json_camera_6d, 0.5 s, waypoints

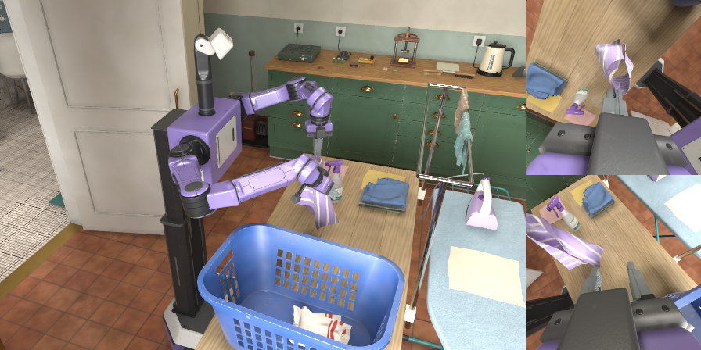R 224 58 1520, 47 38 80, 71 37 -60, 49. L 208 -90 1682, 1 86 52, -99 6 -9, 2. Base. Camera 2032, -1 -85 -53
{"right": {"position": [0.224, 0.058, 1.520], "rotation": [0.515, -0.852, 0.094, 0.713, 0.365, -0.598], "gripper": 0.049}, "left": {"position": [0.208, -0.090, 1.682], "rotation": [0.113, 0.512, -0.852, -0.994, 0.065, -0.092], "gripper": 0.002}, "base": [0.000, 0.000, 0.000]}

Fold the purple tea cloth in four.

{"right": {"position": [0.224, 0.058, 1.519], "rotation": [0.515, -0.852, 0.095, 0.714, 0.365, -0.598], "gripper": 0.049}, "left": {"position": [0.229, -0.188, 1.637], "rotation": [0.112, 0.485, -0.867, -0.994, 0.061, -0.094], "gripper": 0.000}, "base": [0.000, 0.000, 0.000]}
